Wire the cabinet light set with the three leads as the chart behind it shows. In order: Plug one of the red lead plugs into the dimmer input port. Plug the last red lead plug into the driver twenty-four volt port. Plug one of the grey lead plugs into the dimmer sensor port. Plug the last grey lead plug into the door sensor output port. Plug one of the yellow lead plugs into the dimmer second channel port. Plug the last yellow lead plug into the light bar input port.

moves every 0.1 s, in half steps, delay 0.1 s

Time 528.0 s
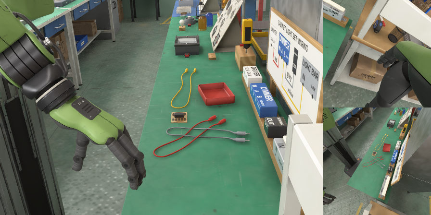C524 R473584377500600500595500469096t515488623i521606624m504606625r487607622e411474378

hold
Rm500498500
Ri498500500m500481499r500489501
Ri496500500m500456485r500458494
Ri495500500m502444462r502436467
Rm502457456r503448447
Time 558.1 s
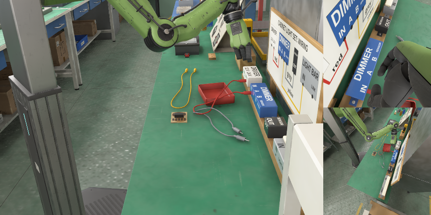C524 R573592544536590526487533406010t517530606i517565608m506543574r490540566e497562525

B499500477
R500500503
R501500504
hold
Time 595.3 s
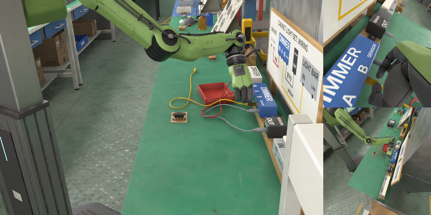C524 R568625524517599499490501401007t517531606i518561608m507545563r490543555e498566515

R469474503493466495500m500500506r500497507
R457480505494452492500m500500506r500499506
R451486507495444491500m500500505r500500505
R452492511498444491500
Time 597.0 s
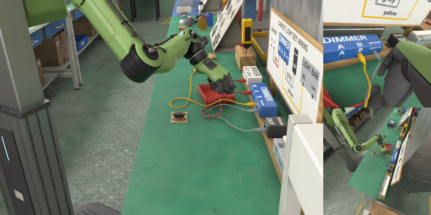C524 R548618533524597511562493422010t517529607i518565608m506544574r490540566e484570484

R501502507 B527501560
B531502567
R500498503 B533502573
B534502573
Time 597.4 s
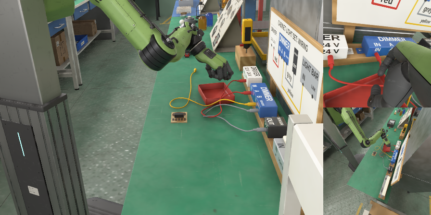C524 R551618570521597515575494434010t517529607i518565608m506544574r490540566e496570510

B533502570
B530502566
B526502558
B522501546
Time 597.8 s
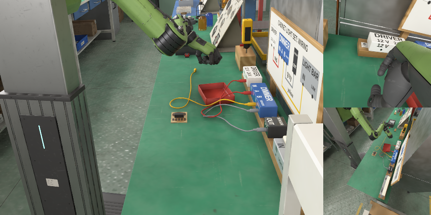C524 R546618616518597519587494451010t517529607i518565608m506544574r490540566e504570545

R499500496 B516501532
R499500496 B508501518
hold
R501498494
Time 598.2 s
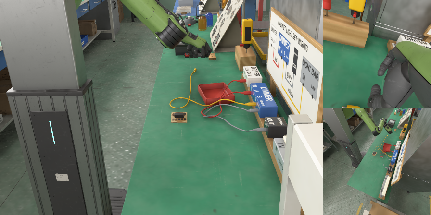C524 R539618638516597520592493461010t517529607i518565608m506544574r490540566e506570563

hold
hold
hold
R494516508498494504500 B500500500
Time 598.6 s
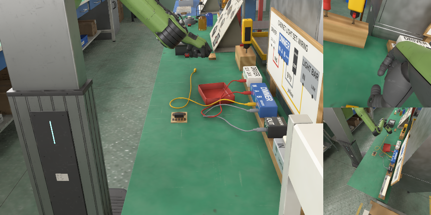C524 R539618637516597521592493460010t517529607i518565608m506544574r490540566e506570563

R489532515499486508500
R484544521499480511500
R479550525499478511500
R480552522499480511500
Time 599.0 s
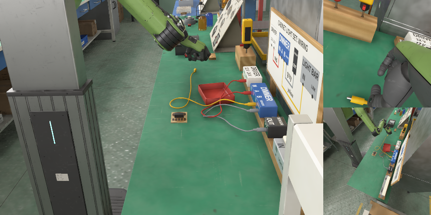C524 R537624640509597521595498469010t517529607i518565608m506544574r490540566e503572563

R484548516499486508500
R491538511501492507500
R495528504t500504500i500496500
R498518501501498502500t500505500i500495500
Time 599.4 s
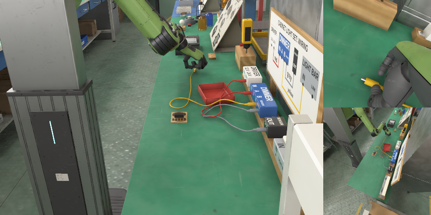C524 R533634643500598521598504479010t517529607i518565608m506544574r490540566e498576565

R499510498501500502500
R500504500i500495500
R500502500i500495500
Rt500501500i500495500
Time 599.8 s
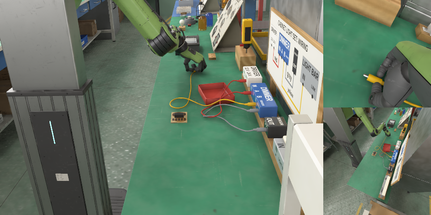C524 R533637644499598522598505480003t517534607i518561608m506544574r490540566e497577565

Rt500499500i500499500
Rt501505496i501494496m500500499r500500499
Rt502513492i503487492m501500497r500500497
Rt503518488i504483488
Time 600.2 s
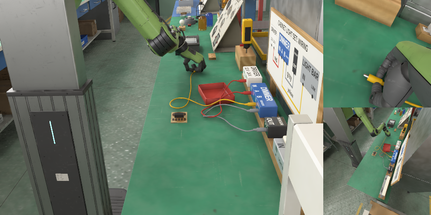C524 R533637644499598522598506480002t517534606i518558608m506544573r490540566e497577565

Rt502516490m500500497r500500497
Rt502518490i504482489m500500497r500500497
Rm500500497
Rm500500497r500500497
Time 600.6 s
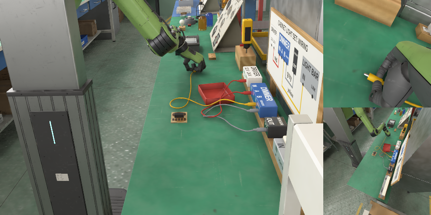C524 R533637644499598522598506480000t518536605i519557607m506544570r490540562e497577565

Rm500500497r500501497
hold
Rm500500497r500501498
hold
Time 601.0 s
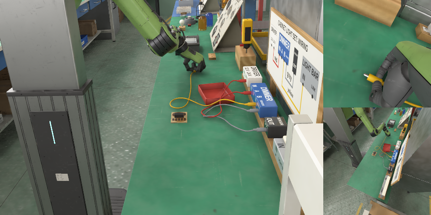C524 R533637644499598522598506480000t518536606i519556608m507544566r490541558e497577565

Ri504483488m500501498r500501498
hold
hold
hold
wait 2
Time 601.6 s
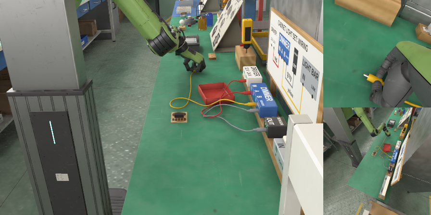C524 R533637644499598522598505480000t518536605i519556608m507545563r490542556e497577565

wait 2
R499482498500498497500
R498462494498496494500
R488448476494494492500
R476444455488496492500
